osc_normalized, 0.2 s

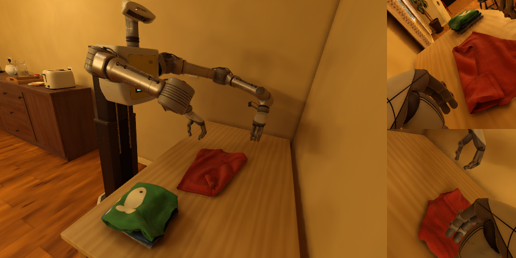R 411 86 883, -7 0 -100, 97 25 -6, 40, tips 14 23 134, 25 79 135, 7 79 135, -11 79 131. L 716 246 893, 0 0 -100, -3 100 0, 39, tips 14 -23 134, 25 -79 135, 6 -79 135, -12 -80 131. Base. Camera 777 -768 1313, -37 84 -39, 90 43 8

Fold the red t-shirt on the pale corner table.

[0.080, 0.105, -0.080, -0.011, -0.028, -0.194, 0.23, 0.000, 0.000, 0.000, 0.000, 0.000, 0.000, 0.000, 0.009, 0.000, 0.000, 0.009, 0.000, -0.120, -0.132, -0.090, -0.001, 0.002, -0.014, 0.24, 0.000, 0.000, 0.000, 0.000, 0.000, 0.000, 0.000, 0.000, 0.000, 0.000, 0.000, 0.000, 0.000, 0.000, 0.000]
